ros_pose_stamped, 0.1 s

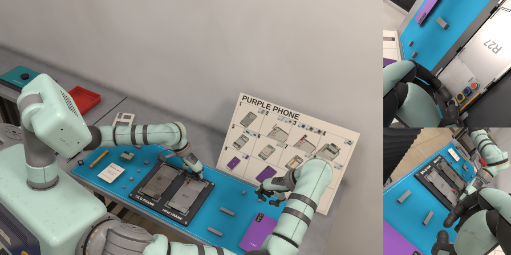R 509 -360 170, 0 0 -100, -13 99 0, 1, tips 15 29 91, 15 50 92, 6 36 62. L 546 -55 14, 7 10 -99, -23 97 8, 3, tips 15 -27 91, 16 -47 92, 6 -37 55. Base. Camera -193 -598 1053, 60 46 -66, 63 -77 4
right_pose: {position: {x: 0.5088, y: -0.3598, z: 0.1695}, orientation: {x: -0.065, y: 0.998, z: 0.000, w: 0.001}}
right_gripper: {position: 0.0012}
right_thumb: {thumb_x: 0.0148, thumb_y: 0.0293, thumb_z: 0.0905}
right_index: {index_x: 0.0152, index_y: 0.0496, index_z: 0.0918}
right_middle: {middle_x: 0.0056, middle_y: 0.0365, middle_z: 0.0619}
left_pose: {position: {x: 0.5456, y: -0.0546, z: 0.0140}, orientation: {x: -0.114, y: 0.992, z: 0.045, w: 0.038}}
left_gripper: {position: 0.0028}
left_thumb: {thumb_x: 0.0147, thumb_y: -0.0266, thumb_z: 0.0907}
left_index: {index_x: 0.0156, index_y: -0.0475, index_z: 0.0921}
left_middle: {middle_x: 0.0057, middle_y: -0.0366, middle_z: 0.0545}
base: {forward: 0.0000, left: 0.0000, turn_left: 0.000}

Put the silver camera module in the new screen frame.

right_pose: {position: {x: 0.5089, y: -0.3601, z: 0.1694}, orientation: {x: -0.065, y: 0.998, z: 0.000, w: 0.001}}
right_gripper: {position: 0.0014}
right_thumb: {thumb_x: 0.0140, thumb_y: 0.0288, thumb_z: 0.0906}
right_index: {index_x: 0.0152, index_y: 0.0495, index_z: 0.0917}
right_middle: {middle_x: 0.0056, middle_y: 0.0366, middle_z: 0.0619}
left_pose: {position: {x: 0.5455, y: -0.0547, z: 0.0138}, orientation: {x: -0.114, y: 0.992, z: 0.045, w: 0.038}}
left_gripper: {position: 0.0044}
left_thumb: {thumb_x: 0.0148, thumb_y: -0.0258, thumb_z: 0.0906}
left_index: {index_x: 0.0156, index_y: -0.0490, index_z: 0.0921}
left_middle: {middle_x: 0.0057, middle_y: -0.0366, middle_z: 0.0544}
base: {forward: 0.0000, left: 0.0001, turn_left: 0.000}
